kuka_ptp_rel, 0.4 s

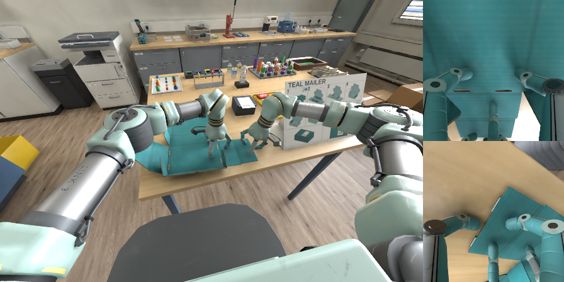R joints 87 54 -97 98 -108 85 109, 499 -277 7, 1 23 -97, 4 97 23, 45, tips 0 -31 133, 26 15 133, -26 15 133. L joints 87 -9 -95 59 -121 101 65, 526 -119 17, -1 0 -100, 88 47 -1, 80, tips 0 48 146, 43 -24 146, -41 -24 146. Torso joints 327. Base. Head -11 46. Camera 101 -17 513, 68 -13 -72, -19 -98 0

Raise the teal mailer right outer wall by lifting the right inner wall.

R: PTP_REL {A1 -0.40, A2 -0.39, A3 0.67, A4 0.27, A5 0.42, A6 -0.43, A7 0.82}
R: GRIP(46.0)
L: PTP_REL {A1 -0.02, A2 0.18, A3 0.01, A4 0.37, A5 -0.06, A6 -0.02, A7 0.21}
L: GRIP(80.7)
L: SET_index({index_x -0.8, index_y -0.9, index_z 0.6})
